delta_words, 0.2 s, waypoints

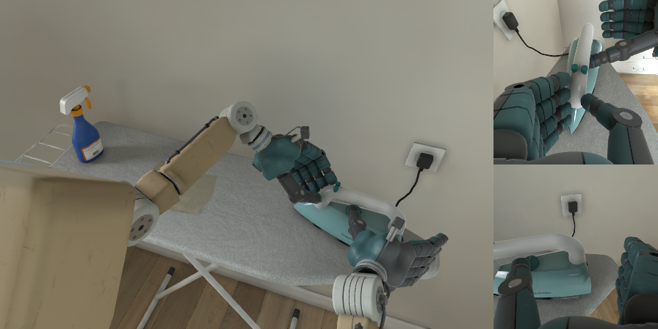R 346 721 528, 52 37 77, 81 5 -58, 156, tips 0 -98 180, 43 93 184, 14 93 184, -14 93 184, -43 93 184. L 186 715 659, 73 64 -23, -29 -1 -96, 16, tips 0 23 179, 43 -20 183, 14 -20 183, -14 -20 183, -43 -20 183. Camera 1702, 2 69 72, 100 -2 0

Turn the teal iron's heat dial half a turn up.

R right 14 down 2 away 6 tipaway 0t500500500i500500500m500500500r500500500l500500500 L near 1 tipaway 0 close 3t500499500i500501500m500502500r500501500l500501500
